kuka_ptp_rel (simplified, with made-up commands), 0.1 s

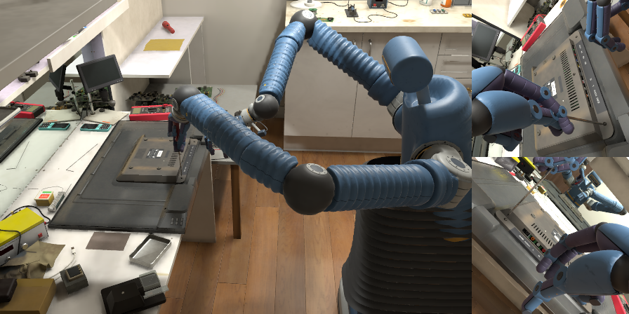R joints 141 31 -117 120 48 -63 98, 767 -13 88, 34 4 -94, 93 13 35, 35, tips 15 17 144, 24 66 142, 7 66 142, -8 32 70. L joints 131 38 -99 88 111 -57 -24, 878 122 180, 18 7 -98, -37 93 0, 0, tips 17 -49 143, 24 -37 140, 7 -46 143, -9 -36 58. Torso joints 118. Camera 532 1428 952, 10 -85 -52, -99 -10 -3

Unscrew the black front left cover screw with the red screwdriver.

R: PTP_REL {A1 0.08, A2 0.02, A3 0.04, A4 0.01, A5 0.07, A6 -0.01, A7 -0.05}
L: PTP_REL {A1 -2.28, A2 -1.28, A3 3.04, A4 -3.67, A5 4.26, A6 -5.37, A7 -11.29}
